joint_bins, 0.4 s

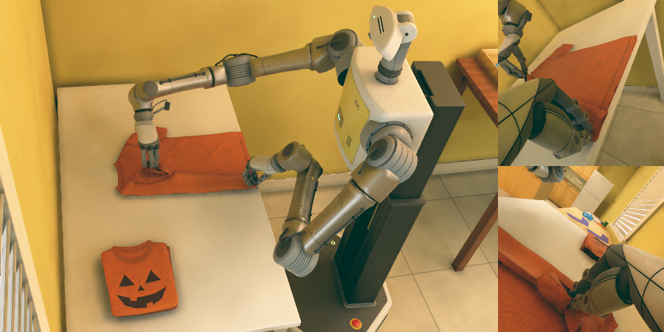R joints 51 30 -33 59 101 -79 -77, 700 -142 840, -3 27 -96, -10 96 27, 0, tips 18 45 135, 27 55 136, 8 52 135, -11 52 132. L joints 36 20 -93 126 -5 -89 75, 347 -85 807, 3 -2 -100, -84 55 -3, 0, tips 18 -46 132, 26 -58 135, 8 -58 134, -12 -62 132. Torso joints 755. Base. Camera 754 1275 2365, -18 -66 -72, -98 14 12

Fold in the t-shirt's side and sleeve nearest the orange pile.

143 116 138 67 140 104 81 0 128 128 128 128 128 128 128 128 128 128 128 128 128 128 128 129 127 127 128 57 128 131 128 127 124 129 127 126 128 128 125 128 128 128 128 128
